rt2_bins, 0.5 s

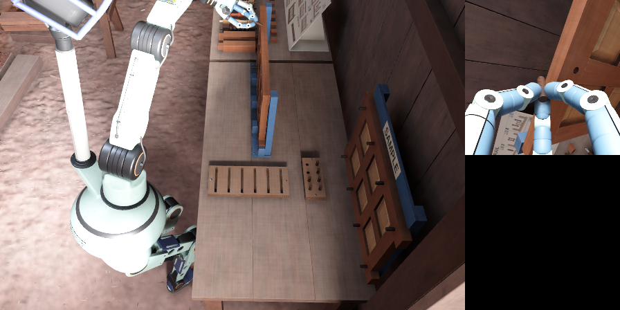R 627 139 365, 57 -68 -47, -20 44 -87, 4, tips 0 -10 146, 9 5 146, -8 5 146. Base. Camera -251 -807 1289, 37 45 -81, 77 -64 0

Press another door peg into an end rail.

0 151 200 88 72 105 165 236 128 128 128 128 128 128 128 128 128 128 128 128
